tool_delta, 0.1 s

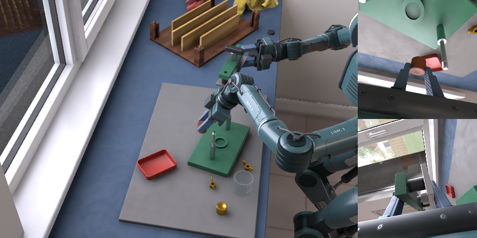R 212 1089 1460, -97 0 -23, 0 100 0, 52. L 85 1150 1187, -51 86 7, -13 1 -99, 31. Base. Camera 1305, 1 69 72, 100 -1 0

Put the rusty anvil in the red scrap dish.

R499496500503500502460 L460527522495499491469 B500500500
